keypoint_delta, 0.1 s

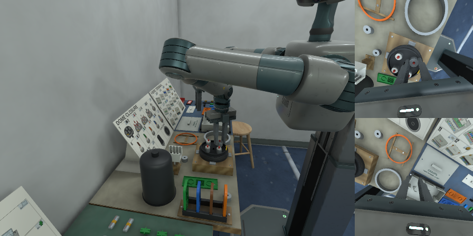R 112 433 1091, 0 100 0, -12 0 99, 30. L 187 496 793, 0 100 -1, 96 0 27, 29. Base. Camera 601, -2 41 91, 100 4 0

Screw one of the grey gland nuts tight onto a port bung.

R500500500 L500500500490501479508501522 B500500500
